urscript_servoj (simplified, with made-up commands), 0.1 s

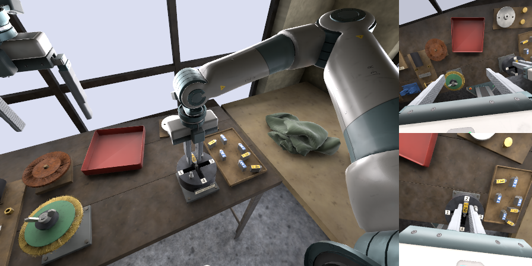R joints 102 32 -106 125 -87 76 -95, 471 -108 914, 0 0 -100, 12 -99 0, 20. L joints 110 42 -83 111 -68 103 -107, 519 199 1123, 0 0 -100, 0 -100 0, 128. Torso joints 662. Base. Camera 133 -23 1388, 67 -20 -72, -29 -96 0
right: servoj([1.7887, 0.5528, -1.8423, 2.1890, -1.5123, 1.3345, -1.6551])
right: rq_move(215)
left: servoj([1.9234, 0.7283, -1.4560, 1.9418, -1.1933, 1.7929, -1.8706])
left: rq_move(0)
set_torso([0.662])
set_base([0.000, 0.000, 0.0000])

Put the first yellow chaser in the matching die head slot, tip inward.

right: servoj([1.8419, 0.5706, -1.8044, 2.1718, -1.4319, 1.3710, -1.6369])
set_base([0.000, 0.000, 0.0002])
